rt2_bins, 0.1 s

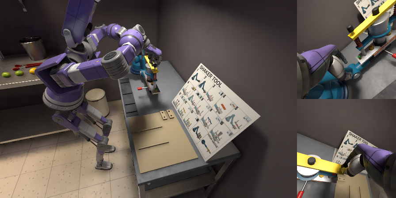R 530 17 339, 0 0 -100, 100 -3 0, 5, tips 18 33 124, 16 61 125, 7 45 63, -10 43 56. L 404 301 247, 0 0 -100, -100 -8 0, 22, tips 15 -21 124, 15 -72 126, 6 -43 74, -10 -40 66. Base. Camera 490 -841 796, 0 76 -65, 100 0 -1

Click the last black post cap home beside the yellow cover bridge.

0 128 128 124 128 128 128 255 128 128 128 128 128 128 128 128 128 128 128 128 128 128 128 128 128 128 196 128 128 128 128 128 128 128 128 128 128 128 128 128 128 128
